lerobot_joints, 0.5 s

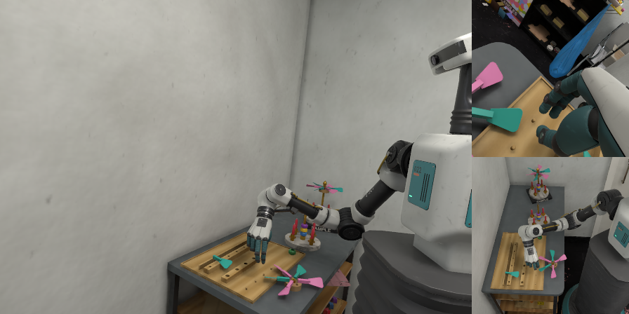R joints 10 31 104 72 -94 -57, 411 -251 86, -2 11 -99, 27 96 10, 15, tips 15 32 124, 24 61 125, 6 63 125, -10 40 66, -21 39 59. Torso joints 457. Base. Camera 477 676 545, 6 -99 -12, -99 -7 9
{"j1.pos": 10.2, "j2.pos": 30.7, "j3.pos": 104.4, "j4.pos": 72.4, "j5.pos": -93.6, "j6.pos": -56.5, "grip.pos": 16, "thumb_x.pos": 15.3, "thumb_y.pos": 32.1, "thumb_z.pos": 123.7, "index_x.pos": 23.8, "index_y.pos": 61.0, "index_z.pos": 125.3, "middle_x.pos": 6.4, "middle_y.pos": 63.0, "middle_z.pos": 124.8, "ring_x.pos": -9.7, "ring_y.pos": 40.0, "ring_z.pos": 65.7, "little_x.pos": -21.5, "little_y.pos": 39.1, "little_z.pos": 59.3, "t1.pos": 456.7, "forward.pos": 0.0, "left.pos": 0.0, "turn_left.pos": 0.0}

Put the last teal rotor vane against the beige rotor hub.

{"j1.pos": 32.6, "j2.pos": 22.9, "j3.pos": 74.0, "j4.pos": 56.6, "j5.pos": -91.7, "j6.pos": -56.2, "grip.pos": 9, "thumb_x.pos": 15.3, "thumb_y.pos": 37.5, "thumb_z.pos": 122.2, "index_x.pos": 23.2, "index_y.pos": 57.8, "index_z.pos": 123.6, "middle_x.pos": 6.3, "middle_y.pos": 59.3, "middle_z.pos": 123.4, "ring_x.pos": -9.8, "ring_y.pos": 41.0, "ring_z.pos": 63.2, "little_x.pos": -21.4, "little_y.pos": 39.1, "little_z.pos": 56.9, "t1.pos": 456.7, "forward.pos": 0.0, "left.pos": 0.0, "turn_left.pos": 0.0}
